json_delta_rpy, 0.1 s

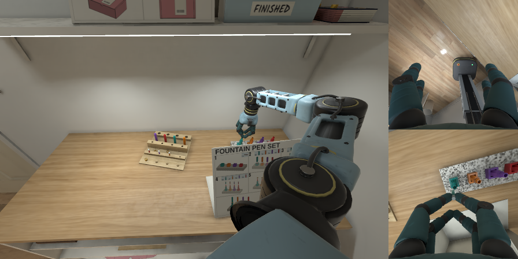R 323 -651 151, 0 1 -100, -83 -55 -1, 1, tips 18 -8 131, 19 9 131, -19 6 130, -19 -5 130. L 508 213 387, 0 0 -100, 0 -100 0, 112, tips 19 66 131, 19 -66 131, -19 -66 131, -19 66 131. Base. Head -46 41. Camera 111 -62 681, 52 -54 -66, -72 -70 0

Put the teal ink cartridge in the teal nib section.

{"right": {"position": {"x": 0.0, "y": -0.2, "z": -1.3}, "grip": 0.00}, "left": {"position": {"x": 0.3, "y": 0.0, "z": -0.1}}}
